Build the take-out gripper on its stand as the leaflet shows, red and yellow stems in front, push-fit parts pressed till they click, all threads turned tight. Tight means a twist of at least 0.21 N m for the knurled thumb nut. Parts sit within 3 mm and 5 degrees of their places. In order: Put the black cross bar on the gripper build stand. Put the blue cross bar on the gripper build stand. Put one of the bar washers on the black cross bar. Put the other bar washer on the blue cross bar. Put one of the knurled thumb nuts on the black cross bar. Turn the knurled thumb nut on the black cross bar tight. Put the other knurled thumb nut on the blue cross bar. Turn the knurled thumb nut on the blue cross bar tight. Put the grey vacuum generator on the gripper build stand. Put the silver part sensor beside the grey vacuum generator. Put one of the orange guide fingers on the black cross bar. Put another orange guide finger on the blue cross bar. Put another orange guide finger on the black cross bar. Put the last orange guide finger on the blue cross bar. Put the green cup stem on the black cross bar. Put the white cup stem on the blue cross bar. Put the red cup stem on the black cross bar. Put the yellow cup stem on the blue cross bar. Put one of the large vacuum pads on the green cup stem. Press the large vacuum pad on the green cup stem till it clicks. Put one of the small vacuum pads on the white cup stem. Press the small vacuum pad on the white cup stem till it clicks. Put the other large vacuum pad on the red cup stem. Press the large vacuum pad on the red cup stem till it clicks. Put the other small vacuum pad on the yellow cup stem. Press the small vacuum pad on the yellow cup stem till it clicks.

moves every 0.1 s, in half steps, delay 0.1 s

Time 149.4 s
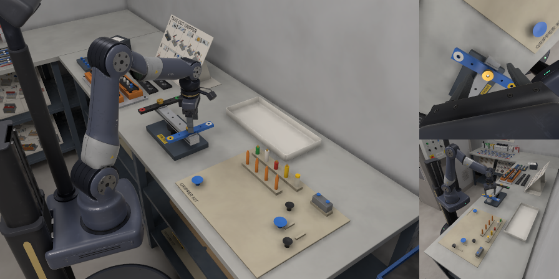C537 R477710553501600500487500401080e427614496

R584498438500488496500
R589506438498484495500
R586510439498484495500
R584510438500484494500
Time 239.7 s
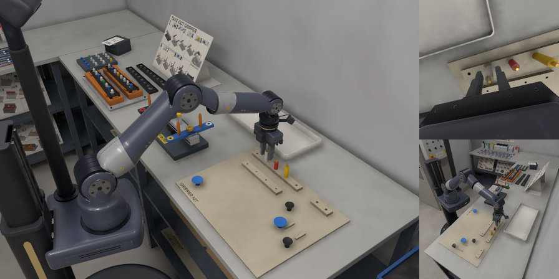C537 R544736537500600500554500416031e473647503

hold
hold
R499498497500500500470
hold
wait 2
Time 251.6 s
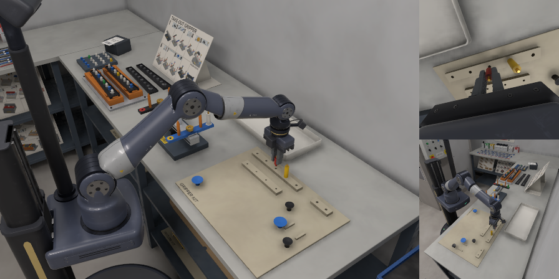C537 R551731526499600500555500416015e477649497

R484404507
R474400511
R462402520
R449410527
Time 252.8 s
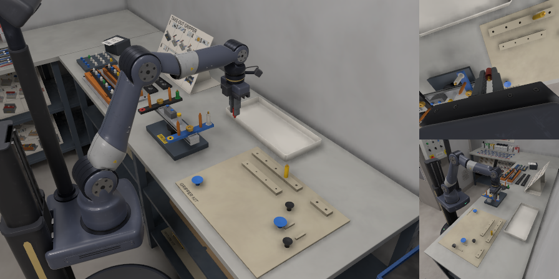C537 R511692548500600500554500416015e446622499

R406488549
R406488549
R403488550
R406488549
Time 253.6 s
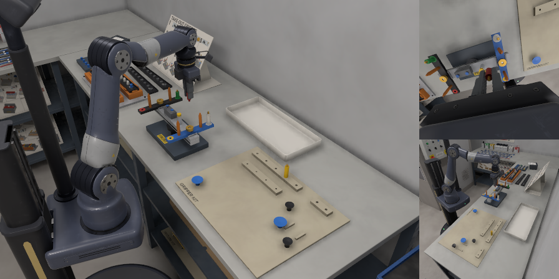C537 R470688571501600500554499416015e426615501

R406488549
R404488548
R404492548
R406496549
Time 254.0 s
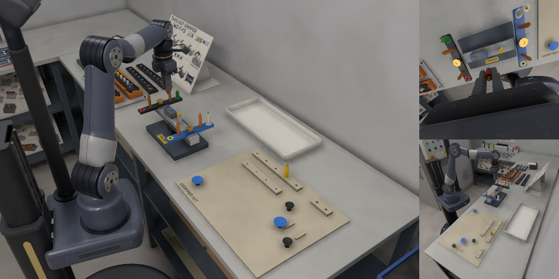C537 R448686582501600500554499416015e419615504

R408508548
R411524547
R419550541
R436568533
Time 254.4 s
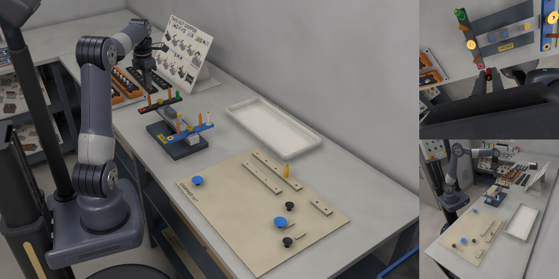C537 R428690593501600500554499416015e414617510

R460580521501500503500
R476582512
R488568504
R496546500
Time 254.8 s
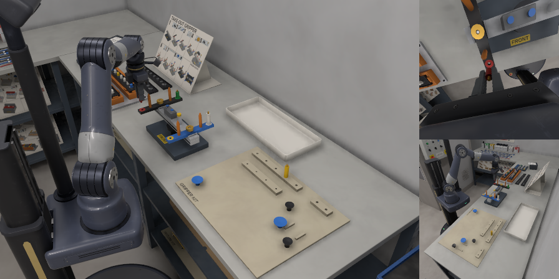C537 R420707597500600500554500416015e411621518

R501520498
hold
hold
hold
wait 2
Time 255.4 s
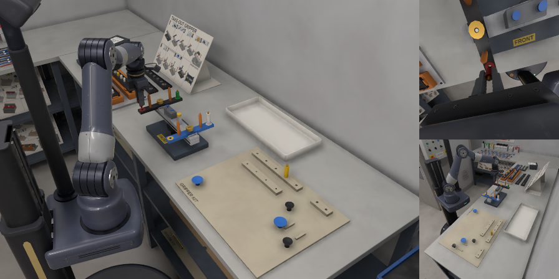C537 R420711598500600500555500416015e411622520

R501498496
hold
hold
R501500498
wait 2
R501502498
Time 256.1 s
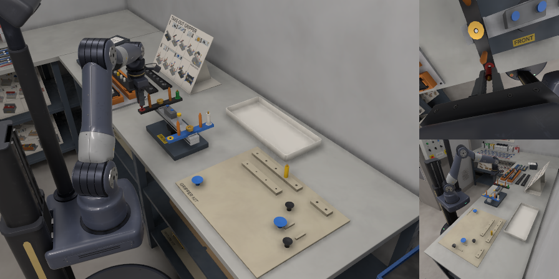C537 R420711597500600500555500416015e411622520

R501506498
R503510497501500498500
R503510497
R501510498
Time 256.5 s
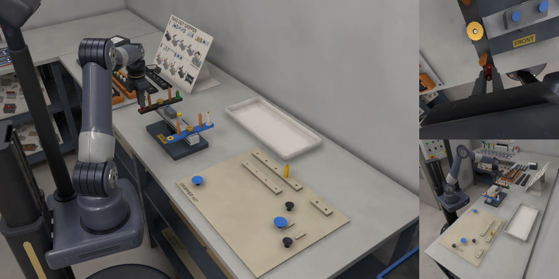C537 R420713597500600500555500416015e411622520

R499510497
R501512498
R501510498
R501508498
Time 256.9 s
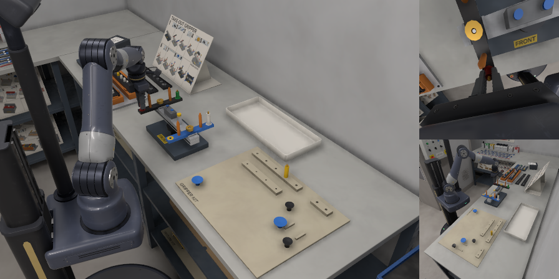C537 R420716597501600500555500416015e411623521

R501512498
R501516498
R501522498
R501498498
hold
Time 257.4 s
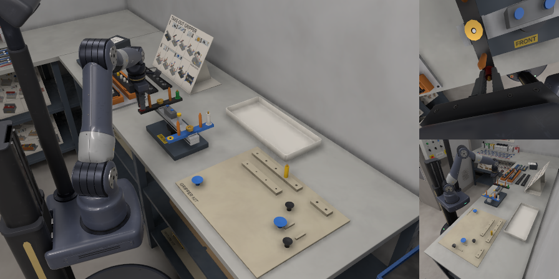C537 R420716597501600500555500416015e411623521

hold
hold
hold
hold
R501496498
R501494498
hold
hold
R501498498
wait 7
R501498498500500500516
hold
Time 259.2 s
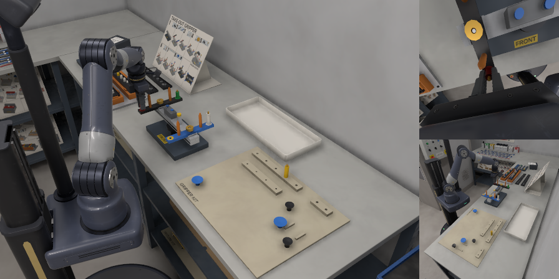C537 R420716597501600500555500416015e411623521

hold
hold
R499496497
R501480498
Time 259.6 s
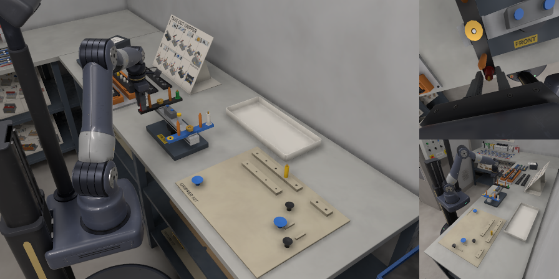C537 R420716597501600500555500416031e411623521

R501464498
R501458498
R503456497
R510440491
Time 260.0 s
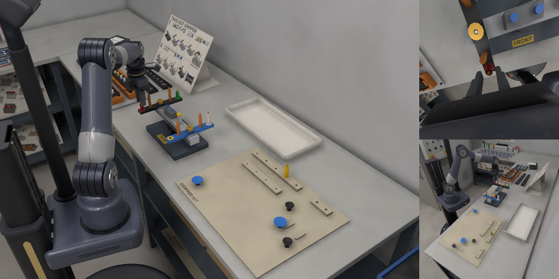C537 R421709597501600500554500416031e411621519

R524424483
R547426469
R568442458
R584462449
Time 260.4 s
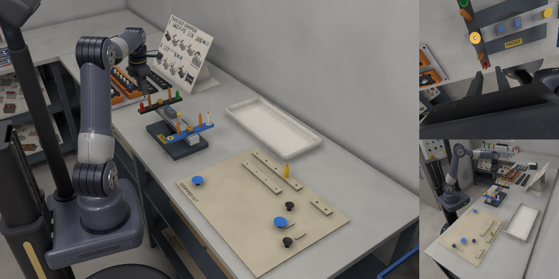C537 R426695594501600500554500416031e412618513

R591482443
R594496440
R594504440
R596508441
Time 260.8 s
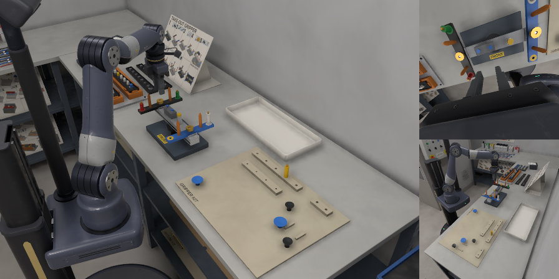C537 R445690582500600500554500416031e418615504

R594508442
R592508441
R592508441
R594508442
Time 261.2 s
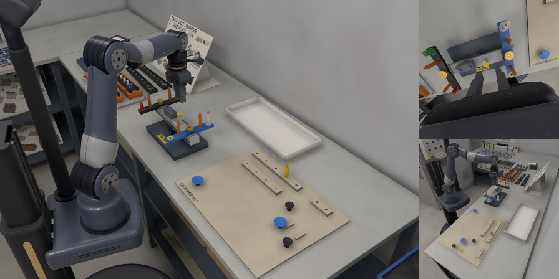C537 R466692570500600500554500416031e423614500

R592508441
R594508440
R592508441
R594508442
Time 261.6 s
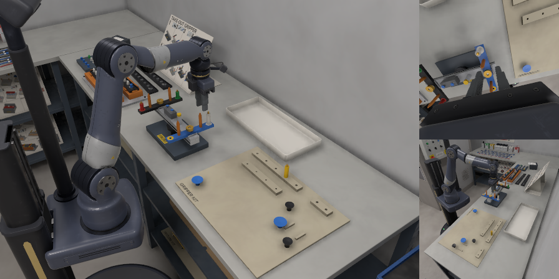C537 R487694557500600500555500416031e431616498

R594510442
R592510441
R592508439
R592508439
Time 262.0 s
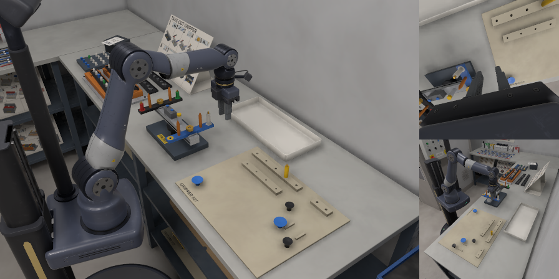C537 R505696546500600500554500416031e441619497

R589508442
R592510441
R589510442
R592514441
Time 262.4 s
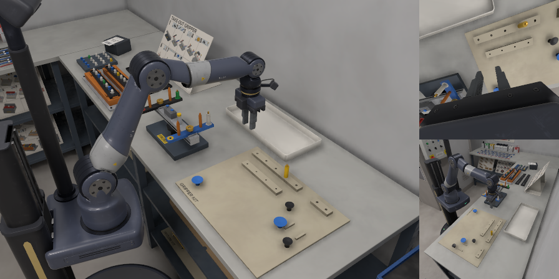C537 R528698532499600500554500416031e454626495

R588522444
R584538445
R578552449
R561570459
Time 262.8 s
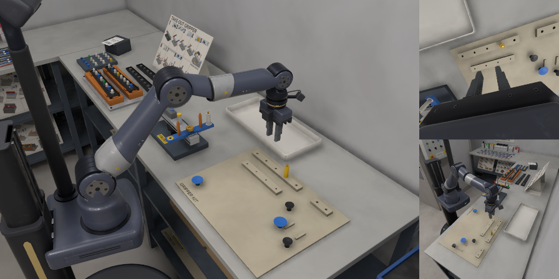C537 R548704520499600500554500416031e469637493

R543580472
R522572483
R507556492
R501530498
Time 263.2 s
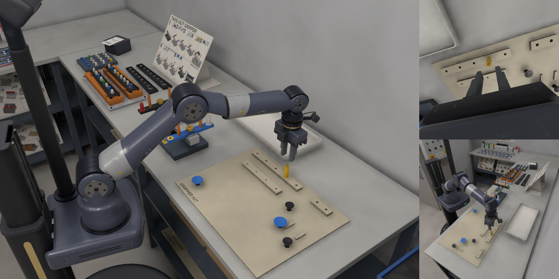C537 R559720513499600500554500416031e479649491

R500508500
hold
R498498499500502500500
hold
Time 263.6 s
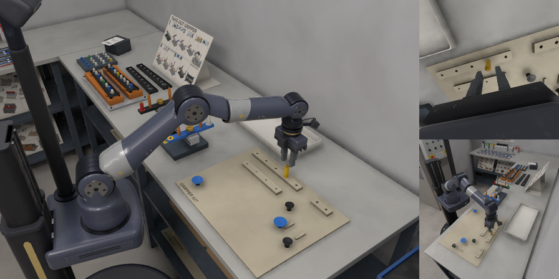C537 R559724513500600500554500416031e479650491

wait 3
R496498499
hold
hold
R498504499
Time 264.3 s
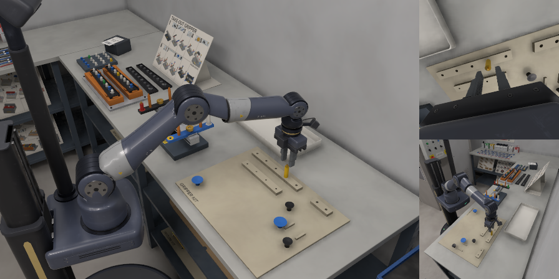C537 R559724513500600500554500416031e479649491

R499526502
R499548504
R499552502
R500542500
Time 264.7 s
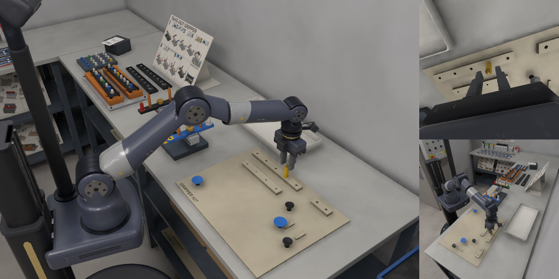C537 R559730514499600500554500416031e480651492

R498524499
hold
R498498499
hold
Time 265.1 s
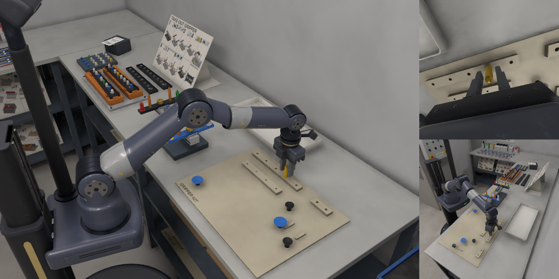C537 R559736514499600500554500416031e481653492

R498498499500498500470
hold
hold
hold
hold
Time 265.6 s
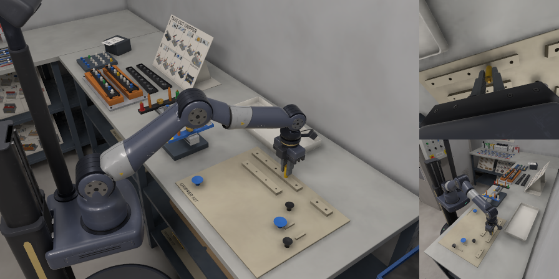C537 R559736514499600500554500416016e481653492

hold
R498494499
R498478499
R496458499
R489442502
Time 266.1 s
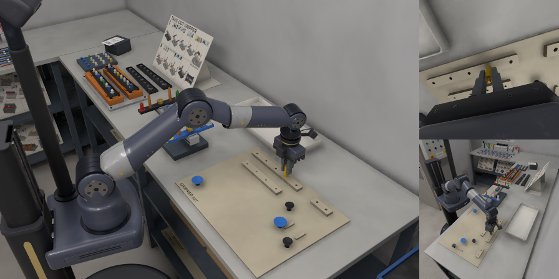C537 R559734514500600500554500416015e481653492

R476432506
R452426513
R428428519
R413440524
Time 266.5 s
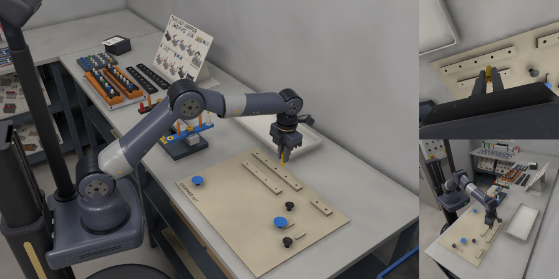C537 R555722515500600500554500416015e475643492

R408452526
R404462527
R401466528
R398466529
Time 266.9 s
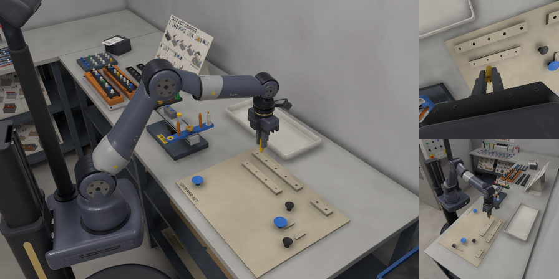C537 R533709522500600500554500416015e458628492

R398468529
R397470528
R398470529
R401468528
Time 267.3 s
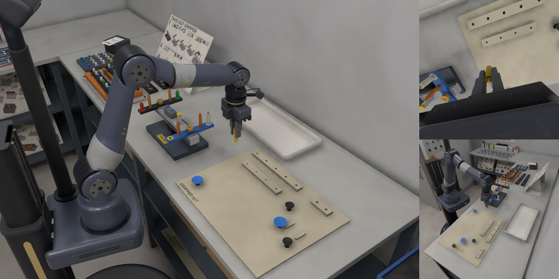C537 R511703528500600500554500416015e441617490

R400468530
R401470528
R401472528
R398474529501500503500
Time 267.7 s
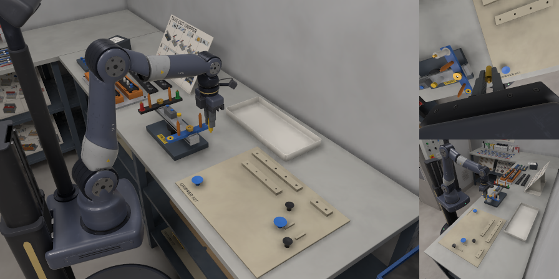C537 R489696535500600500554500416015e426611486

R398480531
R398496531
R404516527
R420544523
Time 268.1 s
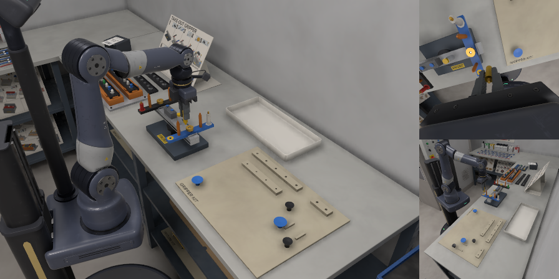C537 R467693541500600500554500416015e414609481

R444564517
R470564510
R486552503
R496528499
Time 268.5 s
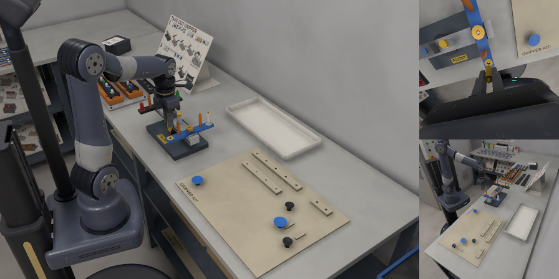C537 R454705545500600500554500416015e413609482

R501508498
hold
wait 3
R503498499
hold
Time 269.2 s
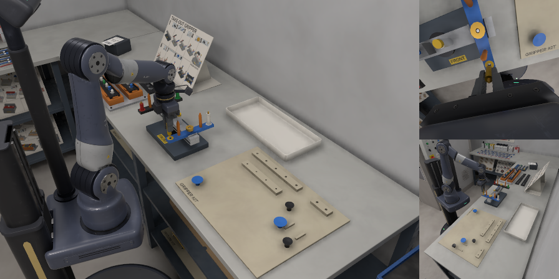C537 R453709545499600500555500416015e414609484

R501500496
hold
hold
R500500500
